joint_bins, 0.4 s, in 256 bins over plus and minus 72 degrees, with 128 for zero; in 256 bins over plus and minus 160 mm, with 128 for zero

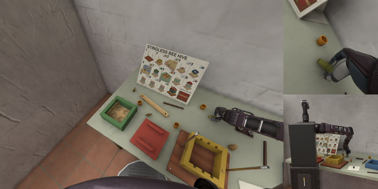R joints 71 69 -118 88 20 -31 82, 461 -432 18, -3 -17 -98, 98 -18 0, 18, tips 13 18 104, 13 61 105, 5 36 62, -9 34 55, -18 33 50. Torso joints 752. Base. Camera 125 3 645, 60 5 -80, 8 -100 0

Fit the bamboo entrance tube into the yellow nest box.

131 130 119 113 150 169 124 58 128 128 128 128 128 128 128 128 128 128 128 128 128 128 128 128 128 128 128
